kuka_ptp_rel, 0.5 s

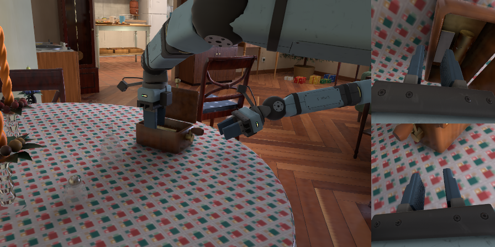R joints 67 -6 -90 58 -84 14 -29, 656 284 806, 28 89 -37, 95 -30 0, 32. L joints 98 45 -121 64 107 -70 43, 730 488 842, 0 0 -100, 46 -89 0, 28. Torso joints 195. Camera -41 901 1142, 78 -53 -33, -55 -84 4

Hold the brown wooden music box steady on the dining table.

R: PTP_REL {A1 0.02, A2 0.02, A3 -0.02, A4 0.03, A5 -0.03, A6 -0.02, A7 0.05}
L: PTP_REL {A1 -2.21, A2 -0.04, A3 0.51, A4 -0.56, A5 -0.28, A6 1.56, A7 -0.03}
